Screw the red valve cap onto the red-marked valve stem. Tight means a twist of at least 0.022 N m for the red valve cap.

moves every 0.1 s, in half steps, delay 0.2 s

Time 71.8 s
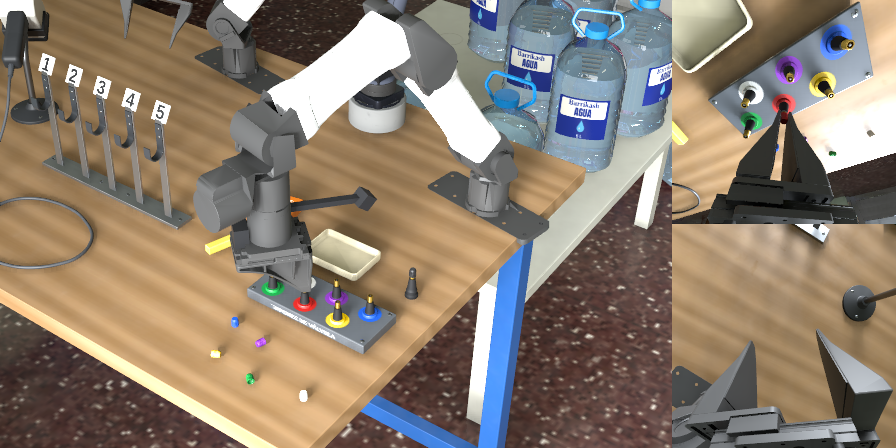C537 R420728686479585452404472492075 L491745543505600504512503401009

L476480483496682511500
L480480481497680512500
L483480479498674510500
L491480482498642510500
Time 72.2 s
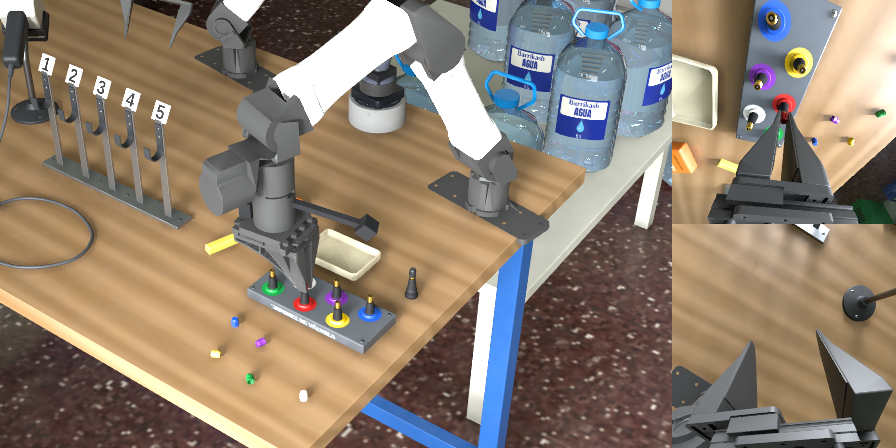C537 R420728686479585452404472492075 L491746543505600503442506419009

L498478486497606508500
L499478489496566506500
L502478490494536507500
L503478492494518505500
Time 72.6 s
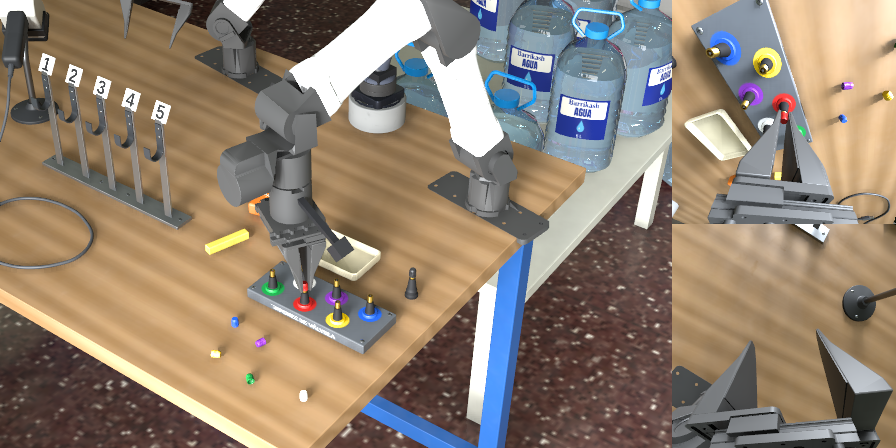C537 R420728686479585452404472492075 L492746542505600503406506465009

hold
hold
L500500500500500500500
hold
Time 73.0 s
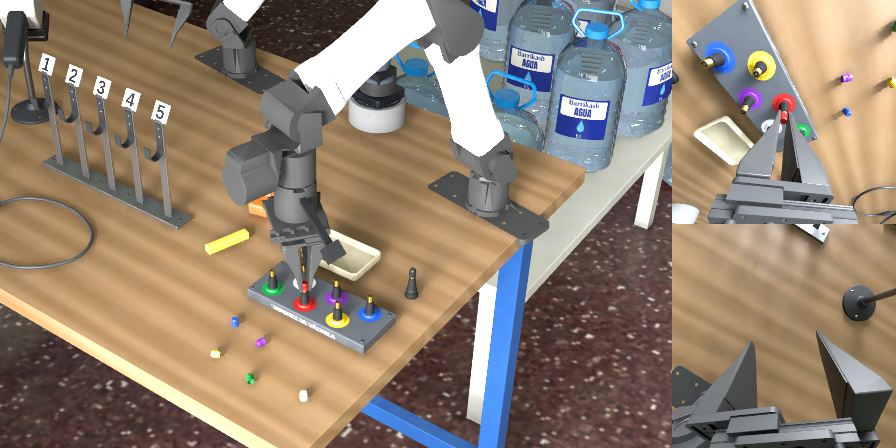C537 R420728686479585452404472492075 L492746542505600503404505473009

hold
hold
L502488495496500502521
L506476493494500505536
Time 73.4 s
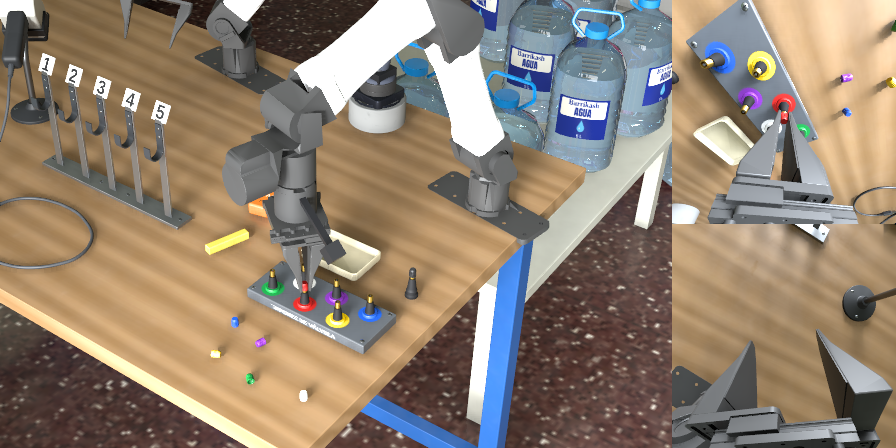C537 R420728686479585452404472492075 L492746542505600503404505473009

L506464499
L505448506490498507500
L498430505481492520500
L495420503473484531500
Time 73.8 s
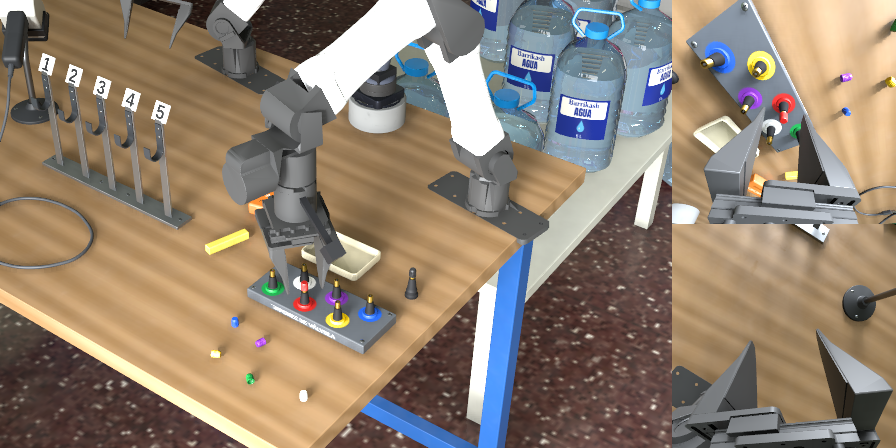C537 R420728686479585452404472492075 L492746542504600503404505473045

L497422504468474540500
L498428505464468546500
L501438506465466548500
L505446506467464547500
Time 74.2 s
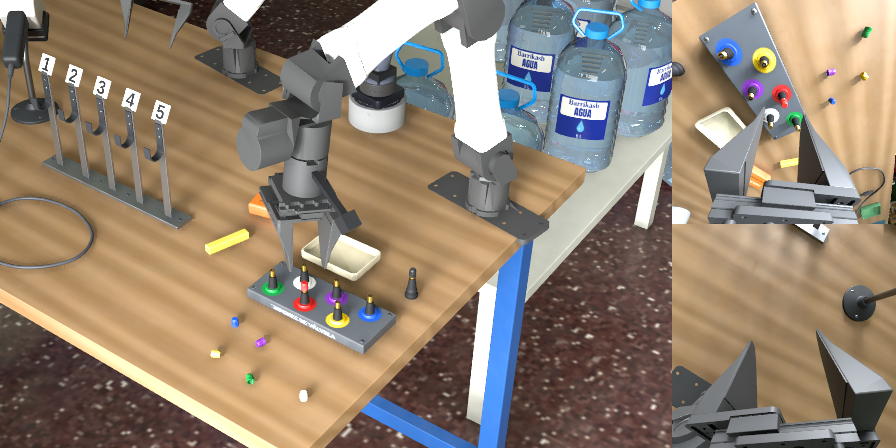C537 R420728686479585452404472492075 L492737543493600494405491469045

L511448508469464546500
L512450507470466545500
L512452507472468540500
L512458507476474533500
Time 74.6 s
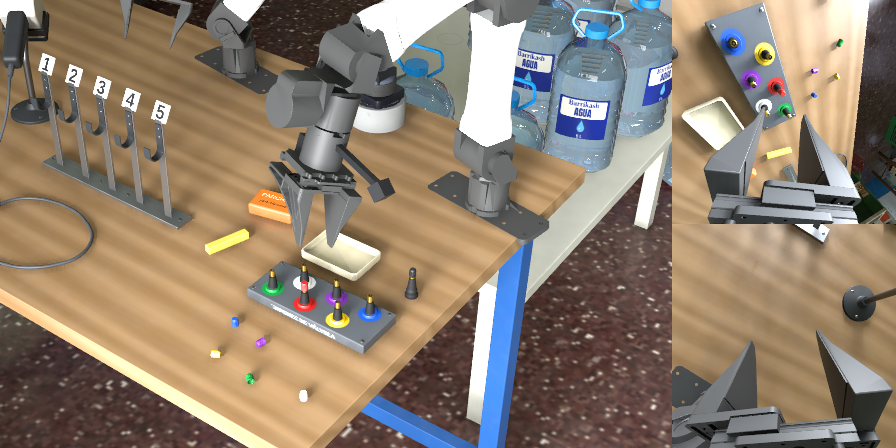C537 R420728686479585452404472492075 L495730546476595479414469459045

L511468508481480525500
L509480509
L508490507492492511500
hold
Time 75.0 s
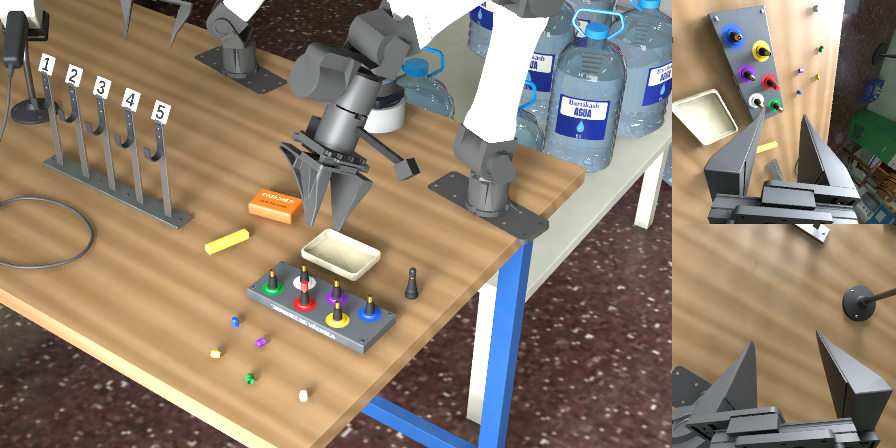C537 R420728686479585452404472492075 L497725548466588468424454454045

hold
hold
hold
hold
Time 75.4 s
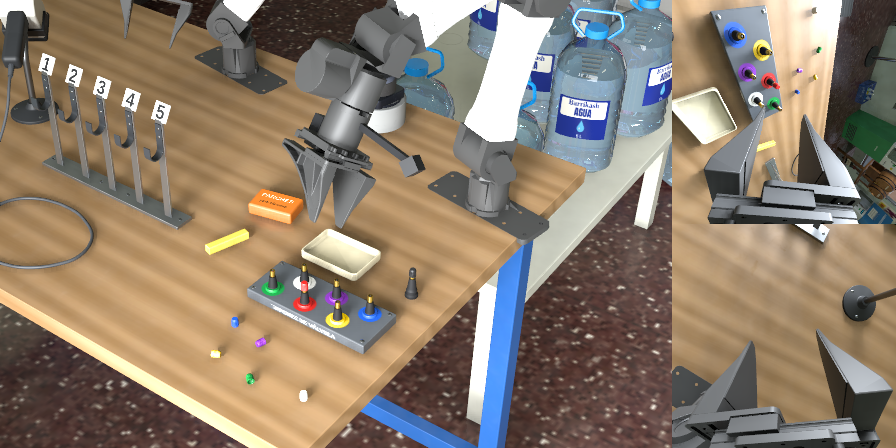C537 R420728686479585452404472492075 L498725548465587466426452453045

hold
hold
hold
hold
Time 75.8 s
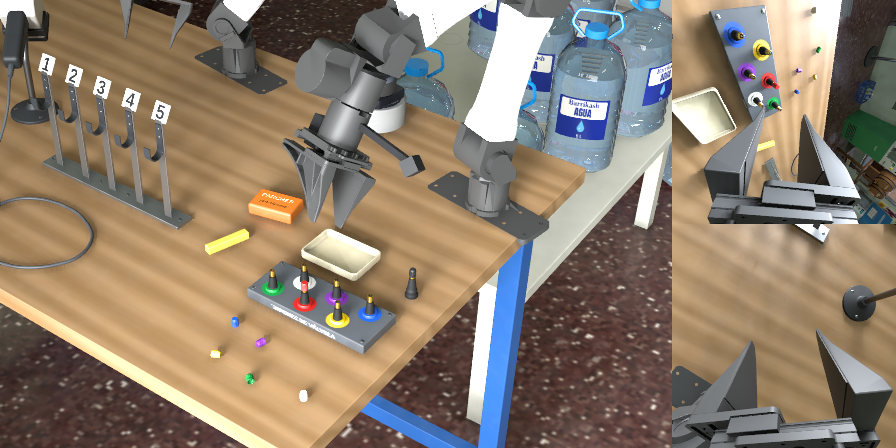C537 R420728686479585452404472492075 L498725548464587466426451453045

hold
hold
hold
hold
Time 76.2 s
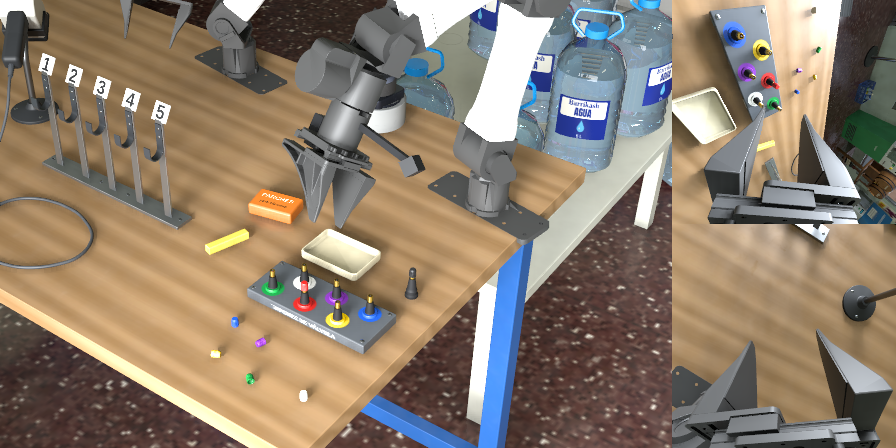C537 R420728686479585452404472492075 L498725548464587466426451453045

done
